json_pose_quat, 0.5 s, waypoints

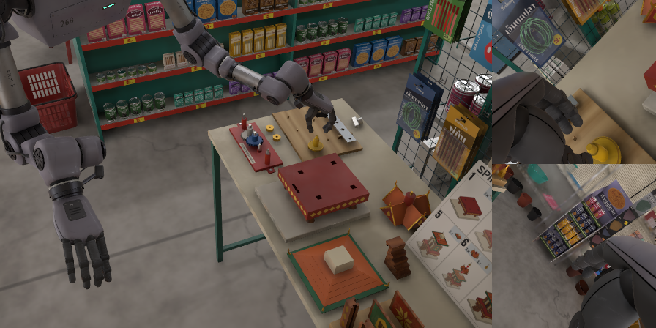R 517 -362 267, 18 -28 -94, 96 -16 23, 96, tips 15 -12 123, 26 105 124, 5 106 125, -16 106 122, -40 102 103. L 484 495 97, 0 0 -100, -65 -76 0, 32, tips 15 -24 124, 23 -70 125, 5 -71 125, -11 -40 66, -27 -37 59. Base. Camera 1129 -597 1065, -49 56 -67, 75 67 1
{"right": {"position": [0.517, -0.362, 0.267], "rotation": [0.167, 0.760, 0.628, -0.019], "gripper": 0.096, "thumb": [0.015, -0.012, 0.123], "index": [0.026, 0.105, 0.124], "middle": [0.005, 0.106, 0.125], "ring": [-0.016, 0.106, 0.122], "little": [-0.040, 0.102, 0.103]}, "left": {"position": [0.484, 0.495, 0.097], "rotation": [0.002, 0.937, -0.348, 0.000], "gripper": 0.032, "thumb": [0.015, -0.024, 0.124], "index": [0.023, -0.070, 0.125], "middle": [0.005, -0.071, 0.125], "ring": [-0.011, -0.040, 0.066], "little": [-0.027, -0.037, 0.059]}, "base": [0.000, 0.000, 0.000]}

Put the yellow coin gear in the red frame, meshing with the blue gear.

{"right": {"position": [0.516, -0.363, 0.267]}, "left": {"position": [0.483, 0.494, 0.051], "rotation": [-0.002, 0.939, -0.344, 0.001], "index": [0.023, -0.071, 0.125]}}
